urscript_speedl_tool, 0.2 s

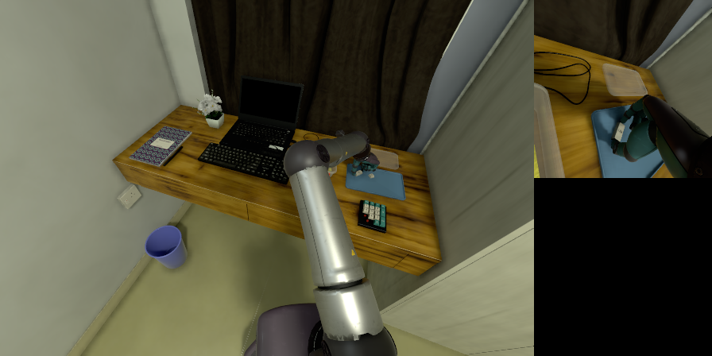R 396 673 661, 0 100 0, 88 0 48, 21, tips 15 21 124, 15 71 125, 6 43 74, -10 40 66, -22 40 59. Base. Camera 693, 0 74 68, 100 0 0

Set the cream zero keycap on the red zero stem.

speedl(in_tool([0.000, 0.000, 0.000, 0.00, 0.00, 0.00]), a=5)
rq_move(213)
set_thumb([0.000, 0.014, 0.000])
set_index([0.001, -0.020, 0.000])
set_middle([0.000, 0.000, 0.000])
set_ring([0.000, 0.000, 0.000])
set_little([0.000, 0.000, 0.000])
set_base([0.000, 0.000, 0.00])
